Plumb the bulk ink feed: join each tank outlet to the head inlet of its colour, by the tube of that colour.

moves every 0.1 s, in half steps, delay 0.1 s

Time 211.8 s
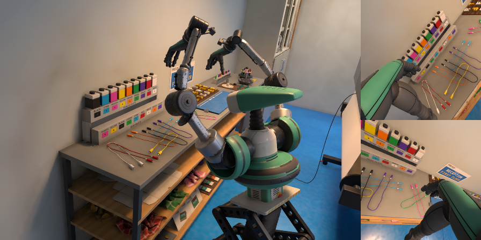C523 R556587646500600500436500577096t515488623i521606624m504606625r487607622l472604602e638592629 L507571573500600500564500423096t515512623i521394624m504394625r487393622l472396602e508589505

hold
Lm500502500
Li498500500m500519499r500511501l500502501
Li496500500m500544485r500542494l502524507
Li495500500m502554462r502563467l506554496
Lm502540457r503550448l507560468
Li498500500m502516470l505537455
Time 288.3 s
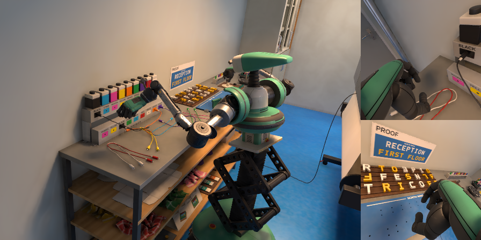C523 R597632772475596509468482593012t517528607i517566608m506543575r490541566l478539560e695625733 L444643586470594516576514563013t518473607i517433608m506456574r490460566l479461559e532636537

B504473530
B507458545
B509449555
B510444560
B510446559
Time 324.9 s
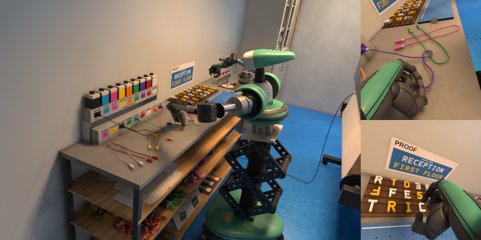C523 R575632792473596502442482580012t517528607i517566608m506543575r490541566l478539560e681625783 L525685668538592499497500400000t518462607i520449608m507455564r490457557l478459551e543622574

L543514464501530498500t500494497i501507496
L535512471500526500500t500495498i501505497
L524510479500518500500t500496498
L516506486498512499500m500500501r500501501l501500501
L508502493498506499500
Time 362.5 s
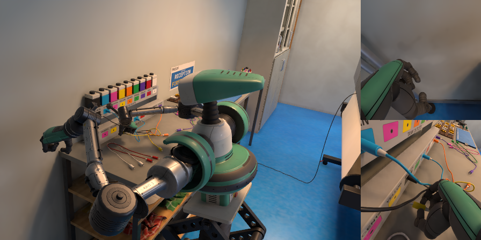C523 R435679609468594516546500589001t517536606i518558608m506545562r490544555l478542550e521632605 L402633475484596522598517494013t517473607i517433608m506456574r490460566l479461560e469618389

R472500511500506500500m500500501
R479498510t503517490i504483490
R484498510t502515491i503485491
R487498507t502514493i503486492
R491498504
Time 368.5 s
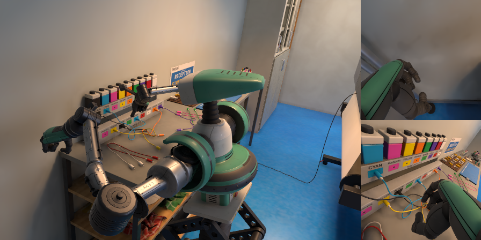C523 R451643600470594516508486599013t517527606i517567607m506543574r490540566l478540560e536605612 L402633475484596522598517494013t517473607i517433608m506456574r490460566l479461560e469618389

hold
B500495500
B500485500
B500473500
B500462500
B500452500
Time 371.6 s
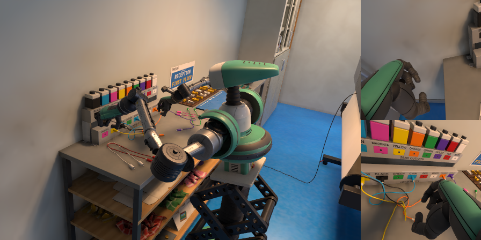C523 R485650619468594493455491589013t517527606i517567607m506543574r490540566l478540560e565606668 L434632532484596522598517494013t517473607i517433608m506456574r490460566l479461560e500618445

R507530398495454497500
R504534399495452497500
R504540399493452496500
R504546403493454496500e465520480
R504556412495456497500e470522485
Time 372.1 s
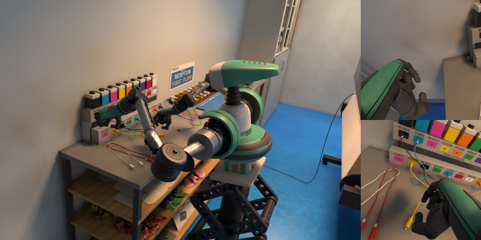C523 R487659591477594476422497562013t517527606i517567607m506543574r490540566l478540560e557610664 L434633532484596522598517494013t517473607i517433608m506456574r490460566l479461560e500618445

R504566421495458497500
R502568443496468498500
R500564464498482499500
R500548482
R501532494
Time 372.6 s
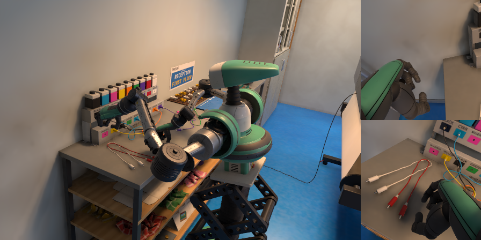C523 R489676574487594469408500538013t517527606i517567607m506543574r490540566l478540560e550618660 L434633532484596522598517494013t517473607i517433608m506456574r490460566l479461560e501618445

R500514500
Re500496500
hold
hold
R497500501500492500500
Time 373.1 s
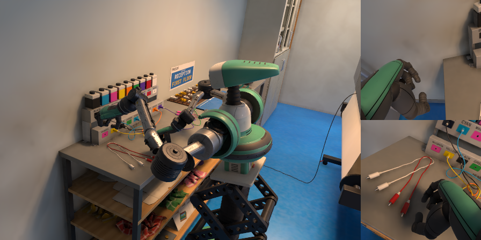C523 R489678574487594468408500539013t517527606i517567607m506543574r490540566l478540560e549620659 L434633532484596522598517494013t517473607i517433608m506456574r490460566l479461560e501618445

R496500500500484500500
R491500500497470501500
R487502498496456500500
R485502499496446500500e525486517
R483502498496442500500
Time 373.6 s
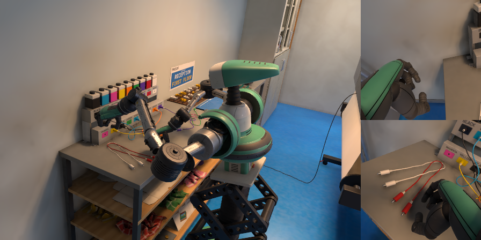C523 R487679574496593465401500514013t517527606i517567607m506543574r490540566l478540560e553620662 L434633532484596522598517494013t517473607i517433608m506456574r490460566l479461560e501618445

R481500497496442500500
R482500495496444500500
R484500496496454500500
R487500498496462500500
R492500498497474501500
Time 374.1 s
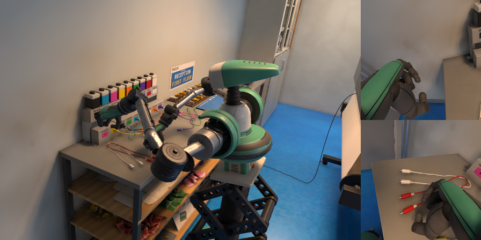C523 R483679573513592464406500467013t517527606i517567607m506543574r490540566l478540560e554615662 L434633531484596522598517494013t517473607i517433608m506456574r490460566l479461560e501618445

R496498498500484500500
R500498500500492500500e498500499
Re500496500
hold
hold
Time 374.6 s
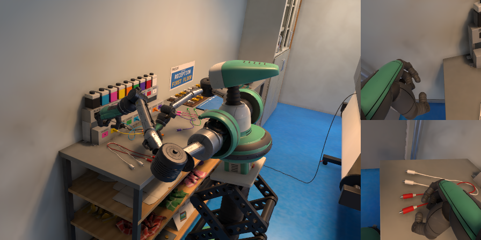C523 R482679572517592464410500457013t517527606i517567607m506543574r490540566l478540560e552617662 L434633532484596522598517494013t517473607i517433608m506456574r490460566l479461560e500618445

R505508491t500496500i500503500
R507518481
R511530474
R511538474
R510538480
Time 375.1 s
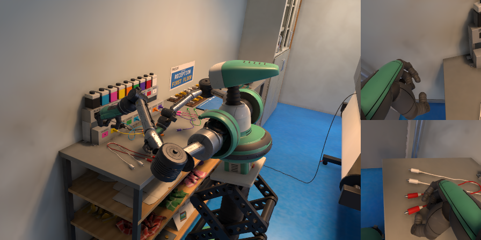C523 R484684569517592464410500457018t517524606i517570607m506543574r490540566l478540560e551618660 L434633532484596522598517494013t517473607i517433608m506456574r490460566l479461560e500618445

R505532489t500502500i500498500
R503522495m500500499r500500499l501500500
R501514498m500501500r500499500
Rt500502500i500498500r500500499
Rt500505499i501496499m500500498r500500498l500500498
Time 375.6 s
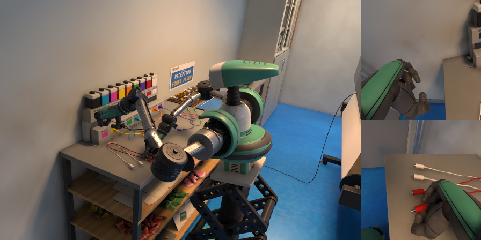C523 R485689566517592464410500457016t518525606i517568607m506544574r490540566l479540560e549621659 L434632532484596522598517494013t517473607i517433608m506456574r490460566l479461560e500618445

Rt500508498i501493497m500500497r500500497
Ri501493498m500500497r500500497l501500497
Rt500505499m500500497r500500497
Rt500504500i501496500m500500497r500500497l501500498
Rt500504500i501496500m500500497r500500497l500500498
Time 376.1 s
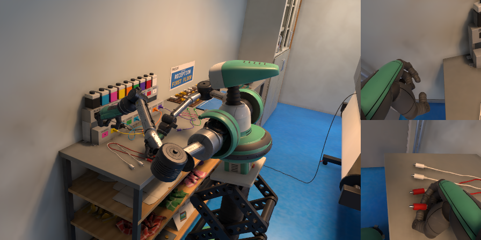C523 R485690566517592464410500457005t518532604i518561605m506544570r490540562l479540556e549621659 L434633532484596522598517494013t517473607i517433608m506456574r490460566l479461560e500618445

Rt500505499i500495499m500500497r500500497l500500498
Rt500506499i500495499m500500497l500500498
Ri501495499m500500497r500501498l500501498
Rt500506498i501494498m500500497r500501498l500501498
Ri501494498m500501498
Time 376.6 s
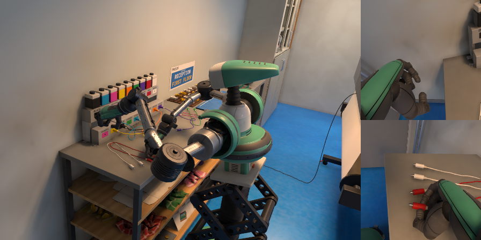C523 R485690566517592464410500457002t519534605i519559606m506544565r490540558l479540553e549621659 L434632532484596522598517494013t517473607i517433608m506456574r490460566l479461560e500618445

R501502498t500507498m500501498r499501499l500501499
hold
R502502501501498498500
Ri501494498r500502499l500500499
hold
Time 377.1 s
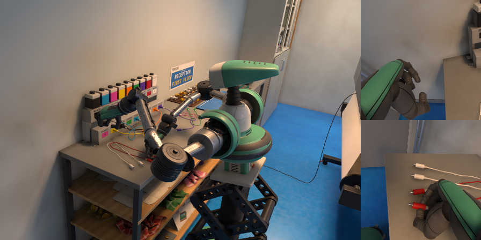C523 R485690566518592465410500456002t518535605i519559607m506545563r490541557l478542552e548621659 L434633532484596522598517494013t517473607i517433608m506456574r490460566l479461560e500618445

R500500500t500509496i501491496m500500501
R500486500t501518490i503483491m500500502r500500501l501500501e500486500
R502468501500502500500t503526482i505476483e504476502
R501436507500510500500t503522485i505480486m500500499r500501500e515462510
R500410513502520501500t502519489i503483490m500500497r500501498l500501498e524450515
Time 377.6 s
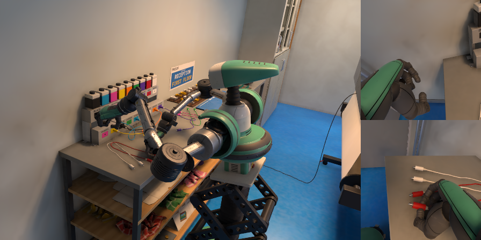C523 R485685567517592465410501457000t518536605i519558607m506545564r490543557l479541552e549618659 L433633532484596522598517494013t517473607i517433608m506456574r490460566l479461560e500618445

R501400525502538501500t502514492i503486493e534440517
R502404535502556501500t502516490i503484491
R502410548502566501500t502519488i504482488
R501418559502570501500t503522486i505480486m500500501l500500501
R501432572503570499500t503524483i505478483e540454509
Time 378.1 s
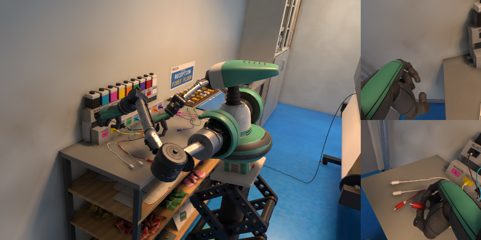C523 R485661576500593462400500500001t518536606i519558607m506545561r490543555l478542550e558605663 L434633532484596522598517494013t517473607i517433608m506456574r490460566l479461560e500618445

R500444583504568497500t504526481i506476481
R499454589504568497500
R499466594504568497500i506476482
R500476597504570497500e518478500
R499486598504570497500e512482499
